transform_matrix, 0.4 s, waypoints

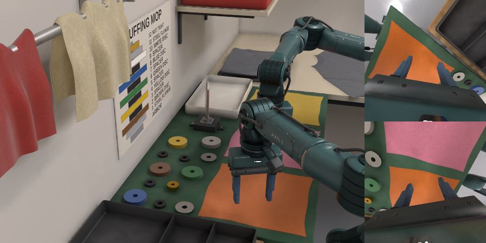R 412 59 81, 0 0 -100, -91 -41 0, 64. L 410 284 71, -1 0 -100, 91 40 -1, 64. Base. Camera 289 1170 700, 28 -85 -44, -95 -30 -1
right matrix: 0.408 -0.913 0.002 0.412 -0.913 -0.408 0.001 0.059 0.000 -0.003 -1.000 0.081; gripper: 0.064
left matrix: -0.404 0.915 -0.006 0.410 0.915 0.404 0.000 0.284 0.002 -0.005 -1.000 0.071; gripper: 0.064
base: 0.000 0.000 0.000

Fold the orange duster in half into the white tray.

right matrix: 0.006 -1.000 0.010 0.411 -1.000 -0.006 0.001 0.084 -0.001 -0.010 -1.000 0.048; gripper: 0.055
left matrix: 0.000 1.000 -0.006 0.408 1.000 0.000 0.003 0.273 0.003 -0.006 -1.000 0.046; gripper: 0.055
